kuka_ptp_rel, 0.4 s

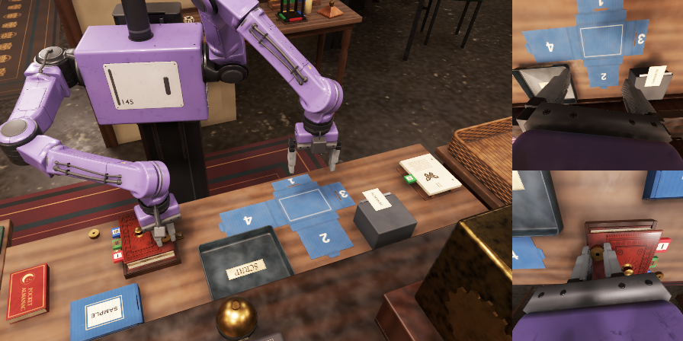R joints 84 7 90 78 50 107 13, 496 54 77, 0 0 -100, 40 -92 0, 24. L joints 155 -11 -41 116 47 -65 -37, 392 437 202, 0 0 -100, 0 100 0, 94. Torso joints 709. Base. Camera 1093 242 869, -72 5 -69, 8 100 0

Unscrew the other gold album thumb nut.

R: PTP_REL {A1 4.16, A2 -0.28, A3 -4.71, A4 -0.01, A5 6.97, A6 -4.34, A7 -45.45}
R: GRIP(0.0)
L: PTP_REL {A1 0.21, A2 -0.13, A3 -0.08, A4 -0.09, A5 -0.02, A6 -0.41, A7 0.23}
SET_torso({t1 -2.2})
